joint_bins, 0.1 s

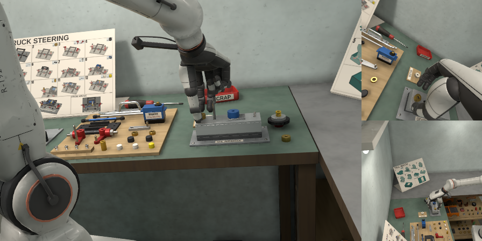R joints 26 -9 124 19 37 -55, 538 -147 78, 3 -1 -100, 100 -2 3, 49, tips 21 30 177, 34 100 178, 9 100 178, -14 57 94, -30 56 85. Torso joints 409. Base. Camera -377 -433 400, 88 33 -34, 32 -94 -11

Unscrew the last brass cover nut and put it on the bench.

129 126 130 129 128 126 86 128 129 128 128 128 128 128 128 128 128 128 128 128 128 128 128 128 128 128
